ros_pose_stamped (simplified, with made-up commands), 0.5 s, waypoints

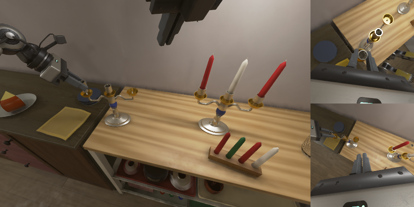R 398 -50 405, 52 19 -83, 34 -94 0, 5. L 542 231 208, 22 -51 -83, -91 -40 0, 24. Base. Head -5 43. Camera 123 -7 481, 73 -6 -68, -8 -100 0
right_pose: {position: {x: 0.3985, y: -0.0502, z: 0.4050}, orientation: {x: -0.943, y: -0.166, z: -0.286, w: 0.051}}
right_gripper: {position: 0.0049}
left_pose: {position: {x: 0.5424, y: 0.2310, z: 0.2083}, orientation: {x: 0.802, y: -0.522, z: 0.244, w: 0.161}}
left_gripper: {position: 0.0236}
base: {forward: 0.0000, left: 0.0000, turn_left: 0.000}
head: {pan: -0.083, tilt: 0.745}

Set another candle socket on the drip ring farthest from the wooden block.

right_gripper: {position: 0.0074}
left_pose: {position: {x: 0.5428, y: 0.2314, z: 0.1957}, orientation: {x: 0.802, y: -0.521, z: 0.245, w: 0.160}}
left_gripper: {position: 0.0136}
